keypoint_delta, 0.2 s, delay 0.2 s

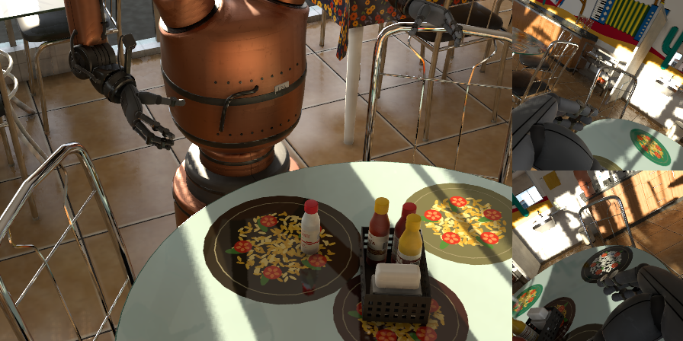R -167 744 1174, 95 31 -8, -14 18 -97, 81, tips 13 -10 103, 18 89 104, 3 90 105, -11 90 102. L 377 723 1472, -16 26 -95, -99 -3 16, 81, tips 13 10 103, 18 -89 104, 3 -89 105, -11 -90 102. Camera 1813, -1 59 80, 100 2 0

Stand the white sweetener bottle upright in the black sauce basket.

R521499502496512478497504512t500512501i500486501m500488500r500488500 L500500500
